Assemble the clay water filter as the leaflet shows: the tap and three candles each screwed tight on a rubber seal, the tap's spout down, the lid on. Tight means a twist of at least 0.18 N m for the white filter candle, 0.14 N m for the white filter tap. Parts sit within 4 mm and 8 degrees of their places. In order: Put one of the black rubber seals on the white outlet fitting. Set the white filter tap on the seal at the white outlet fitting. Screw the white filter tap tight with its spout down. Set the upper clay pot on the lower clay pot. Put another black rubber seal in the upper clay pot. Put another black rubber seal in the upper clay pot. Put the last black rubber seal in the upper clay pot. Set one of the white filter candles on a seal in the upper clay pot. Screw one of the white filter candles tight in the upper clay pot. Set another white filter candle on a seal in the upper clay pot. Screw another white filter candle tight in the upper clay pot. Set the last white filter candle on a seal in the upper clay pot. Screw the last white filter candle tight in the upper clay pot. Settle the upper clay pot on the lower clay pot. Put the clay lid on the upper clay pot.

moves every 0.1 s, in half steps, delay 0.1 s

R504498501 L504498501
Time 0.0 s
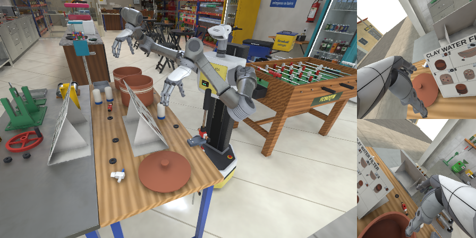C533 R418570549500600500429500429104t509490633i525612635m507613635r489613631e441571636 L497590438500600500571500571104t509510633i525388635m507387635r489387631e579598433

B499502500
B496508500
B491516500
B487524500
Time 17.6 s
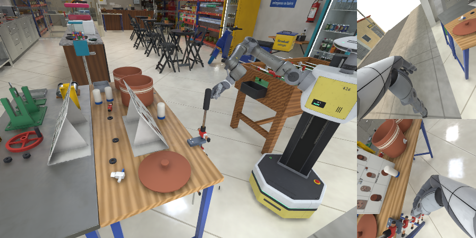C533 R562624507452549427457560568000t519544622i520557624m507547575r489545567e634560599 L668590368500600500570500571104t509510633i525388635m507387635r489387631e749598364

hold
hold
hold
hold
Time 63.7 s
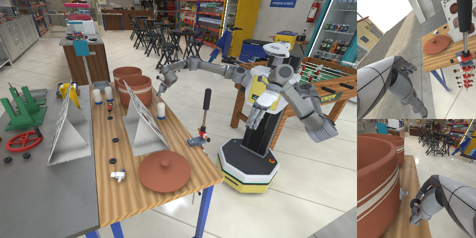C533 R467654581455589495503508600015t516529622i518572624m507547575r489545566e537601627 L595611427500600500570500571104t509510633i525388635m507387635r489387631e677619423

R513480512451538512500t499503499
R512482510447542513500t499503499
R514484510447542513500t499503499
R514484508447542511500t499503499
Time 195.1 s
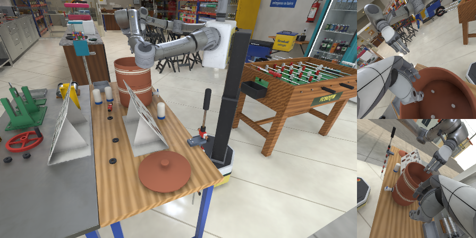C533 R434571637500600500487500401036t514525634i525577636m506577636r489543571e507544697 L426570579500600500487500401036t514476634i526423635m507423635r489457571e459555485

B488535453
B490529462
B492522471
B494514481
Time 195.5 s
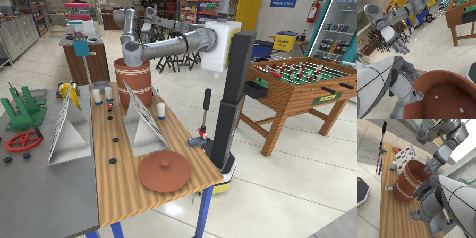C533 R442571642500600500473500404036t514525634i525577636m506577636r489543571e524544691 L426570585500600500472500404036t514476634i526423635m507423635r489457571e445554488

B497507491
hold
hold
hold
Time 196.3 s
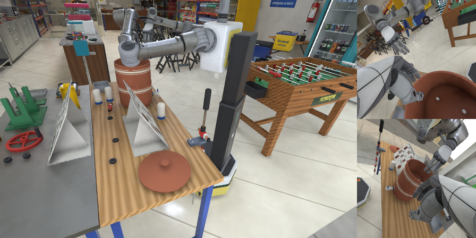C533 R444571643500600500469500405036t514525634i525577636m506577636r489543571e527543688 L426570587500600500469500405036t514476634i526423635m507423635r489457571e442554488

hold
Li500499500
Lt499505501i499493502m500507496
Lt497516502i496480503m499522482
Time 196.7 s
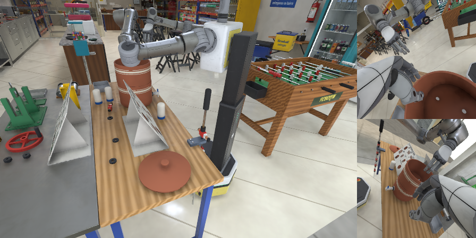C533 R444571643500600500470500405036t514525634i525577636m506577636r489543571e527543688 L426570587500600500469500405036t514476634i526423635m507423635r489457571e442554488

Lt496527501i494473501m499527464
Lt496526499i493475498m500521455
Lt497520497i494483496m501510468
Lm501501483
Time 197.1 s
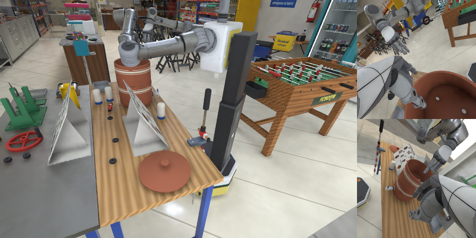C533 R444571643500600500469500405036t514525634i525577636m506577636r489543571e527543688 L426570587500600500469500405061t510501636i520396637m506451600r489457571e442554488

Lm500500492
hold
L503498497t501496501i500503501
L503500486500504500500t501492501i500507501
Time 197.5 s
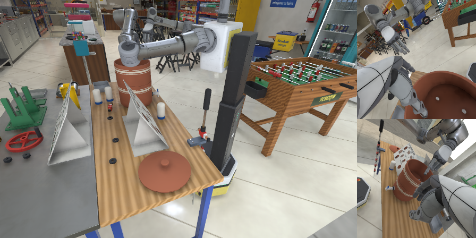C533 R444571643500600500469500405036t514525634i525577636m506577636r489543571e527543688 L426570587500600500469500405073t509510633i516388634m506453581r489457571e442554488

L502500470500508500500t502489501i500510501
L496504444497516499500t502489500i500510500
L496506419497522497500t502491500i500510500
L495508400497528497500t502491496i500510496
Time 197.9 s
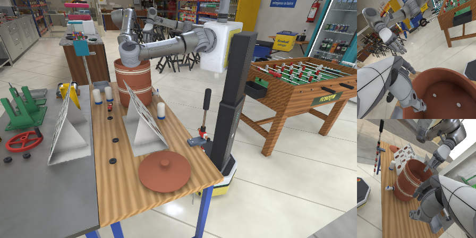C533 R444571643500600500469500405036t514525634i525577636m506577636r489543571e527543688 L425571580500600499463499407057t510499634i516399636m506453580r489457571e443554483

L493510388495532498500t502490493i500511492
L492510384492532496500t503490490i500510489
L492510384492532496500t502491493i500506495
L493512383494534496500t501491499i501508500m501500499r500500499
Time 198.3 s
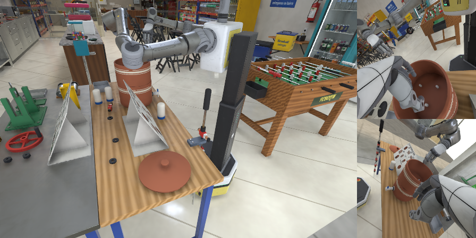C533 R444571643500600500469500405036t514525634i525577636m506577636r489543571e527543688 L423573556501600497443498418037t513486628i516413628m506453580r489457571e450551471

L493512383494534496500t500501500i500501498m501500500r500500501e527468458
L492512384492532496500t500500498i500502497e526450461
Re494500496 L493512383492532496500r500500501e526444465
L493514383492534496500t500497499i500501499e525448474
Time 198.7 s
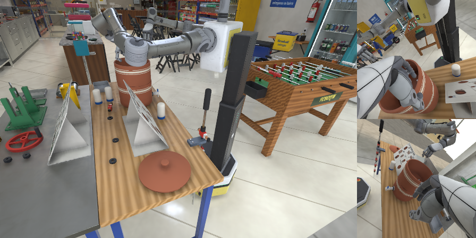C533 R444571643500600500469500405036t514525634i525577636m506577636r489543571e528543689 L421576531502600494425498434030t514482625i517418625m507453580r489457572e457544460

L493514383493534498500t500489500i501511497m500500498r500500497e521454477
L493516383495532498500t500499499i500500499m499500500r500500499e519458482
L493520381494532496500i500498500e517468487
L495522381492534496500r500500501e516480490
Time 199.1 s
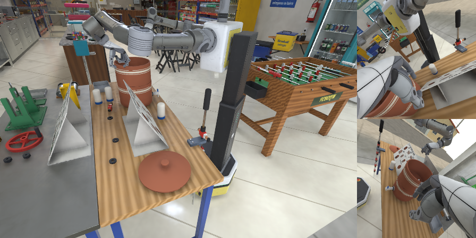C533 R444570643500600500469500405036t514525634i525577636m506577636r489543571e528543689 L419580506502600491411498455020t515475623i517425622m507453579r489456570e464531453

L493518383493534498500r500500501e514480491
L493518383493532498500e512476493
L493520383493532498500e511478496
L494520385493532498500e509486497
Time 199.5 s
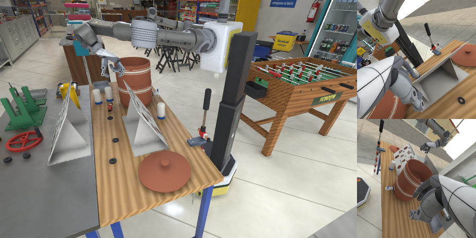C533 R444571643500600500469500405036t514525634i525577636m506577636r489543571e528543689 L417585480502599488403499477028t515480622i517419623m506453580r489457571e468525450

L495524393493530498500e506494498
L497534411493526498500e501508497
L499548434494520500500
L501564461496512501500
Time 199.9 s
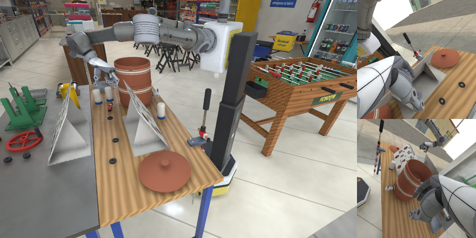C533 R444571643500600500469500405036t514525634i525577636m506577636r489543571e528543689 L415591457500599485400500499028t515480622i517419623m506453580r489457571e470522449

L500572483496506501500
L502580495
L504582501
L504582501
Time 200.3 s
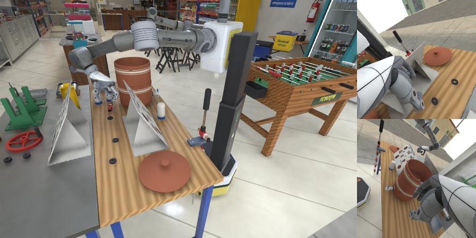C533 R444571643500600500469500405036t514525634i525577636m506577636r489543571e528543689 L414607452500599483400501504028t515480622i517419623m506453580r489457571e469529449

L504582501
L504582501
L503580501
L503580501
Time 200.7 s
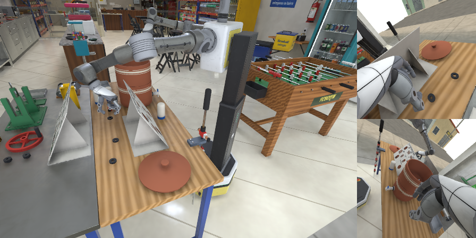C533 R444571643500600500469500405036t514525634i525577636m506577636r489543571e528543689 L415626452500598483400501504028t515480622i517419623m506453580r489457571e466540450

L503578501
L504572501
L504560501
L503544501
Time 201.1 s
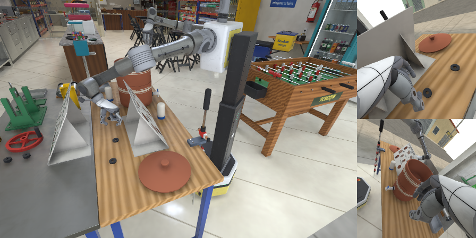C533 R444571643500600500469500405036t514525634i525577636m506577636r489543571e528543689 L414644452500598483400501504028t515480622i517419623m506453580r489457571e463552453

L503526501e492522514
L504512501e493510509
hold
hold
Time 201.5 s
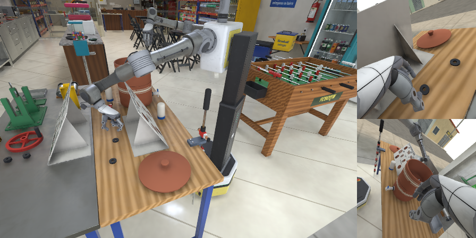C533 R444571643500600500469500405036t514525634i525577636m506577636r489543571e528543689 L414651452499598483400500505028t515480622i517419623m506453580r489457571e462557455

hold
hold
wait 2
L502498499
hold
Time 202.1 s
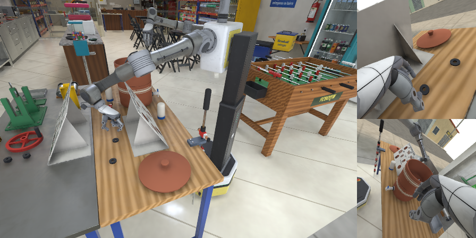C533 R444571643500600500469500405036t514525634i525577636m506577636r489543571e528543689 L415651452499598483400500505028t515480622i517419623m506453580r489457571e462557455

L503496501
L503496501
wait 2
L503490501
L503480501
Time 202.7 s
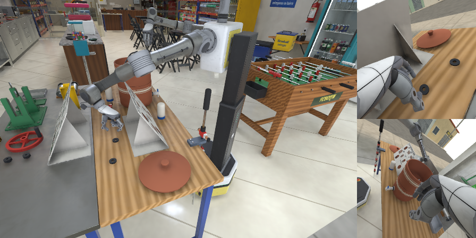C533 R444571643500600500469500405036t514525634i525577636m506577636r489543571e528543689 L414651452499598483400500505028t515480622i517419623m506453580r489457571e462557455

L503462501
L504446501
L504430501
L504418501
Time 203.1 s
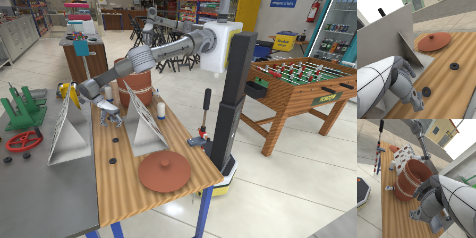C533 R444571643500600500469500405036t514525634i525577636m506577636r489543571e528543689 L414642452499598482400500505028t515480622i517419623m506453580r489457571e463552453

L503412501
L503412501
L503414501
L502412499
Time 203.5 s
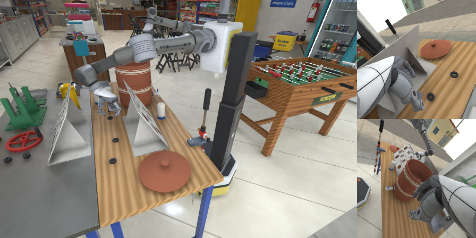C533 R444571643500600500469500405036t514525634i525577636m506577636r489543571e528543689 L414624452499598482400500505028t515480622i517419623m506453580r489457571e466540450

L502412499
L503414501
L504416501
L504418501
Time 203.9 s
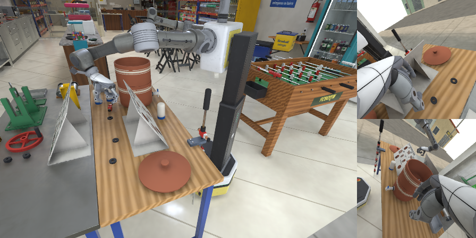C533 R444571643500600500469500405036t514525634i525577636m506577636r489543571e528543689 L414605452499598483400500505028t515480622i517419623m506453580r489457571e469529449

L506430498500496500500
L508448497500492500500
L509478497499490498500
L509510497501490497500
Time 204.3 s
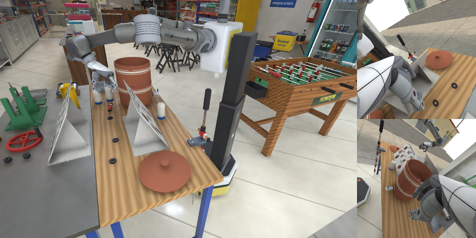C533 R444571643500600500470500405036t514525634i525577636m506577636r489543571e528543689 L415592451499598482400499501028t515480622i517419623m506453580r489457571e472522448

L506540498500492500500
L504562501
L504576501500498500500
R504498501 L504580501e482540509
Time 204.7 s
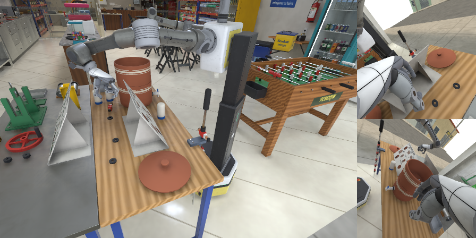C533 R444571643500600500469500405036t514525634i525577636m506577636r489543571e528543689 L416602451501598483400500496028t515480622i517419623m506453580r489457571e470526448

L504582501
L504580501
L504582501
L504582501
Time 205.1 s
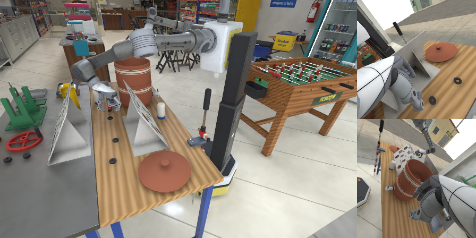C533 R444571643500600500469500405036t514525634i525577636m506577636r489543571e528543689 L416621451502599483400501496028t515480622i517419623m506453580r489457571e467535449

L504580501
L504580501
L503576501
L503568501
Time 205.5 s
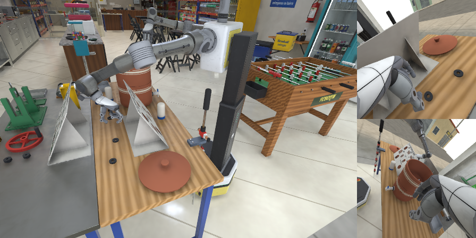C533 R444571643500600500469500405036t514525634i525577636m506577636r489543571e528543689 L416640451502599483400501496028t515480622i517419623m506453580r489457571e464547452

L504552501
L504536501
L503518501
L503506501
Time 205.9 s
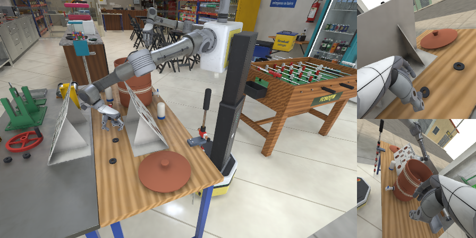C533 R444571643500600500469500405036t514525634i525577636m506577636r489543571e528543689 L416651451501599483400501496028t515480622i517419623m506453580r489457571e463556454

hold
L504498501
hold
hold
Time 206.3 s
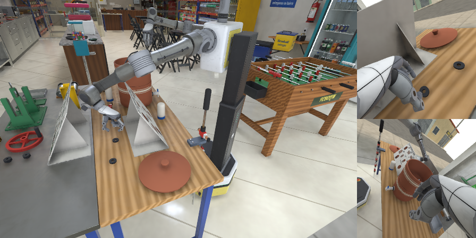C533 R444571643500600500469500405036t514525634i525577636m506577636r489543571e528543689 L416651451501598483400500496028t515480622i517419623m506453580r489457571e463557455

L503510501500498500500
L503526501500494500500
L503542501501492502500
L502552499499490503500
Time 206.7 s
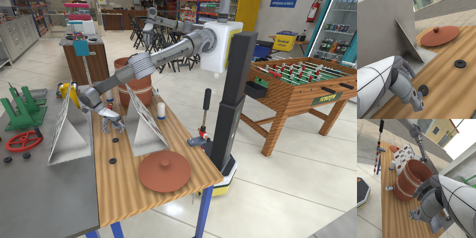C533 R444571643500600500469500405036t514525634i525577636m506577636r489543571e528543689 L416655451502599483400500493028t515480622i517419623m506453580r489457571e462560456

L503544501
L503530501
L504520501
L504516501500500500500
